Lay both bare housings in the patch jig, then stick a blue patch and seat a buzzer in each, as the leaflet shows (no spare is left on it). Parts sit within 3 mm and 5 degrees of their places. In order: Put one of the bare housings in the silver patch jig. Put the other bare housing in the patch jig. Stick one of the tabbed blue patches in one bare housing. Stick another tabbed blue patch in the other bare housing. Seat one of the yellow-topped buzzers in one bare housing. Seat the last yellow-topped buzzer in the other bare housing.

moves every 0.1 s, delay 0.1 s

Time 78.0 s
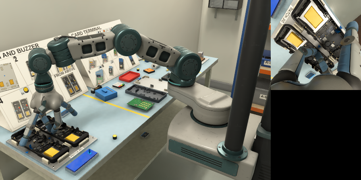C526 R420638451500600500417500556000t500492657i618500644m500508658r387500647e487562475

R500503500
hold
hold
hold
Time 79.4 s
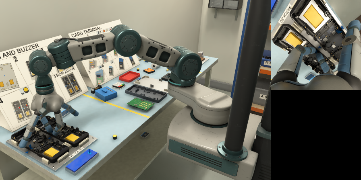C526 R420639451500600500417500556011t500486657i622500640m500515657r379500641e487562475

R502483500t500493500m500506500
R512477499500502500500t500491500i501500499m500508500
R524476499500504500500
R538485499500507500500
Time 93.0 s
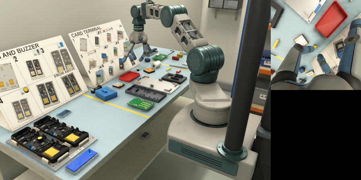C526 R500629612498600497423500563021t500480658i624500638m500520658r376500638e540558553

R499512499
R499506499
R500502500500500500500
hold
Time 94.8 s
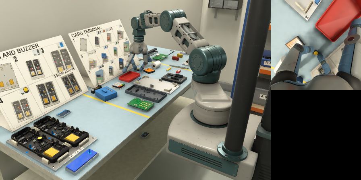C526 R501642613498600497423500563019t500481658i624500638m500520658r376500638e539562555

Rt500505500m500494500
Rt500505500m500497500
Rt500502499i498500501m500496498r502500502
Rt500502498i496500504r504500504
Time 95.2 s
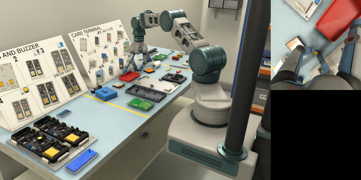C526 R501642613498600498423500563013t500485658i623500639m500517658r377500639e539562555

Ri494500505
hold
Ri496500503
Ri497500502r501500501
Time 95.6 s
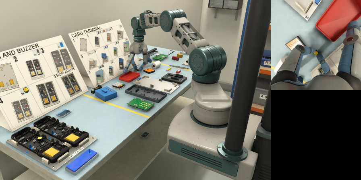C526 R501642613498600497423500563013t500485657i616500644m500516658r380500642e539562555

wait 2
R500491500
R500480500
R499467499
R498460497501500500500
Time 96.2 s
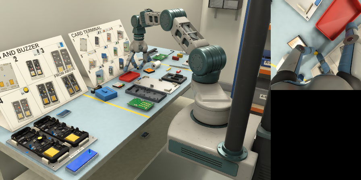C526 R501634613498600498423500564013t500485657i615500645m500516658r381500642e540559554

R493458486504500504500
R488463473507500508500e521464471
R484474463511500511500e528462459
R481486457513500512500
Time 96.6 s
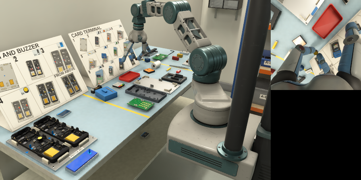C526 R497620606490599506423489563013t500485657i615500645m500516658r381500642e547545542

R479493454513500513500
R480494454513500514500
R480495454513500514500
R480495454513500513500
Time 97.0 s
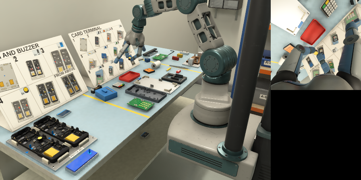C526 R487617588472593525428462559013t500485657i615500645m500516658r381500642e557534522

R479495454513500513500
R479495454513500513500
R478495453511500513500
R476496451509499512500
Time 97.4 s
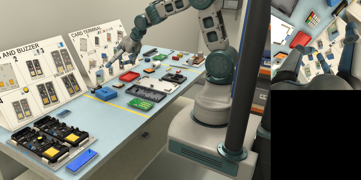C526 R477614566454578543439437548013t500485657i616500645m500516658r381500642e563529509

R476497450506499510500
R476498450502498509500e494502485
R475499451499497508500e493503487
R476500451497497506500
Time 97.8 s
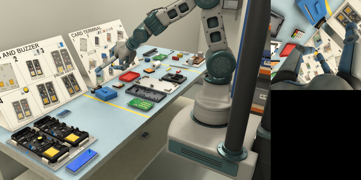C526 R466613546443568546447427544013t500485657i616500645m500516658r381500642e561529503

R475501451494497504500
R475501451493497502500
R475501451493497500500
R474502450492497497500
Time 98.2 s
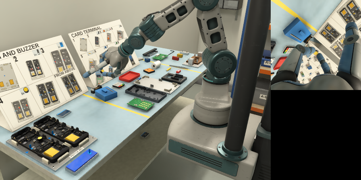C526 R457613528439569538449428547013t500485657i616500645m500516658r381500642e555529499

R474503451491498493500
R475503452491498490500
R474504452491499487500
R474505453491499485500
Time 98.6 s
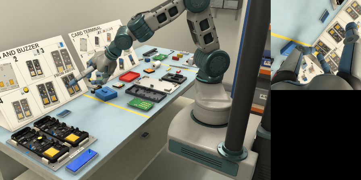C526 R446615507446580527440441554013t500485657i616500645m500516658r381500642e542531496

R475505454490499484500e455515488
R476505456490500484500
R477505457491500483500
R475506456491499483500
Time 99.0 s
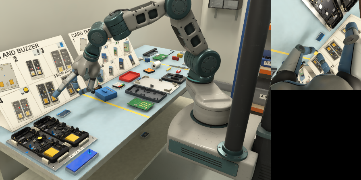C526 R437617487466593515429464561013t500485657i616500645m500516658r381500642e522537491

R475506456491499483500
R477507458491500484500
R479515462491500486500
R483523469493499488500
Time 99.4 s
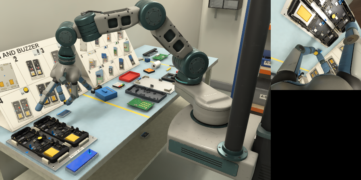C526 R426621467492600501423493563013t500485657i616500645m500516658r381500642e500546484

R490527483496499493500t500501500i499500501m500495498
R496527494498500498500
R501520501
R501513501
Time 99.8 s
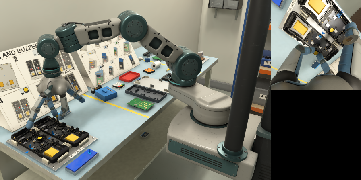C526 R423631462499600498422500563013t500484658i615500646m500516658r381500642e493553483

R500506500e502504502
hold
hold
Rt500503498m500497498
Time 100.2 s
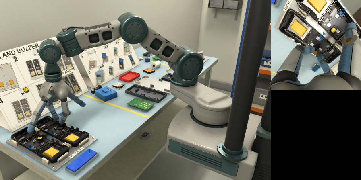C526 R424633462498600498422500563013t500484658i615500646m500515658r381500642e493554483

hold
hold
hold
hold
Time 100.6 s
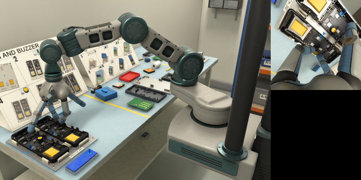C526 R424633462498600498422500563013t500484657i615500646m500516657r381500642e493554483

R500501500
R500504500
R500506500
R500506501
R500505501
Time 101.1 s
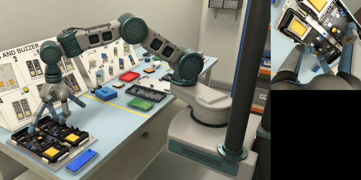C526 R424635462498600498422500563013t500484657i615500646m500516657r381500642e493554483

R500506500
R500506500
R500506500
R500506500
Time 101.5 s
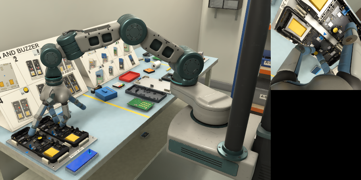C526 R423638462498600498422500563013t500484657i615500646m500516657r381500642e492555483

R500506500
R500505500
R500503500
R500502500
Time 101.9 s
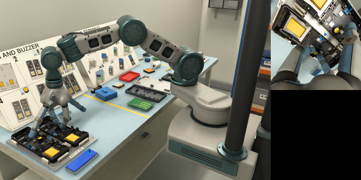C526 R423640462498600498423500563012t500484657i615500646m500515657r381500642e492556483

hold
hold
hold
R501501500t500502500m500499500
Rt500501500
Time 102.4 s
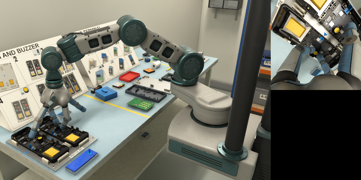C526 R423640462498600498422500563013t500484658i615500646m500515657r381500642e492556483

Rt500499500m500501500
R500501500t500496500m500503500
hold
Rt500498500
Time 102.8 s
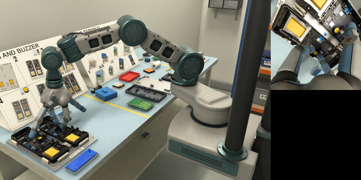C526 R423640462498600498422500563015t500482657i615500646m500516657r381500642e492556483

R500499500
R500491500t500499500
R501481500t500499500i501500500
R505469500500500503500i505500496m500501500r498500498
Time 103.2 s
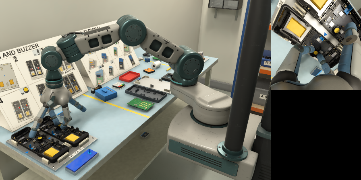C526 R423637462498600498422500563019t500481657i615500646m500518657r381500642e493554483

R511462500500500506500t500494500i507500495m500507500r496500497
R522464500500500511500t500482500i506500494m500519500
R531472500501500516500t500482500i505500496m500519501r497500497
R536478500502500519500t500487500i503500497
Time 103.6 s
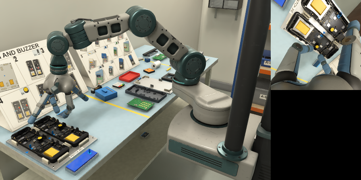C526 R429623462486599498423491563042t500469658i621500641m500529657r378500640e510543486

R537481500502500519500e568476508
R536483500501500519500m500503500
R536483500501500519500
R535483499501500519500
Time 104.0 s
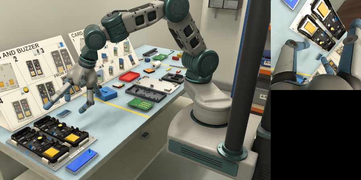C526 R444615462458591500429468563060t500460658i623500639m500539658r376500639e537533489

R535484499502500519500e549481511
R534485499502500518500e540483515
R531487499501500516500e531488517
R526490500501500513500e521493514
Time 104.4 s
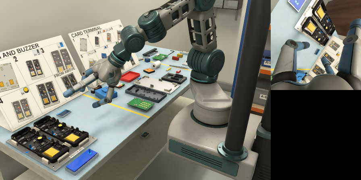C526 R459607462433574501442447562060t500460658i624500639m500540658r376500639e556526495

R520492500501500510500e512496511
R512495500501500507500e504498508
R507497500501500504500e500499505
R503499500501501502500e498500502
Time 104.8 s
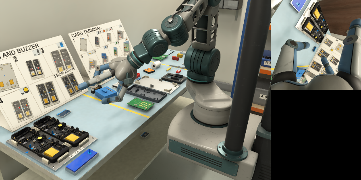C526 R465604462425566502449440561060t500460658i624500639m500540658r376500639e559525499

hold
hold
R500500500
hold
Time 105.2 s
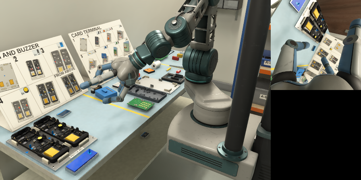C526 R465604462425566503450439561060t500460658i624500639m500540658r376500639e559525499

hold
hold
hold
hold
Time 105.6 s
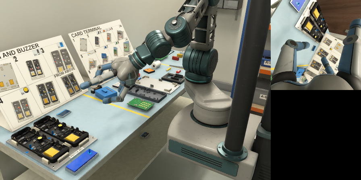C526 R465604462425566503450439561060t500460658i624500639m500540658r376500639e559525499

hold
hold
hold
hold
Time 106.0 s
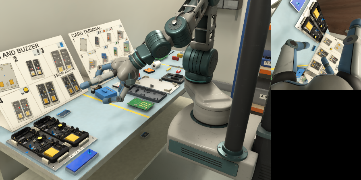C526 R465604462425566503450439561060t500460658i624500639m500540658r376500639e559525499

done
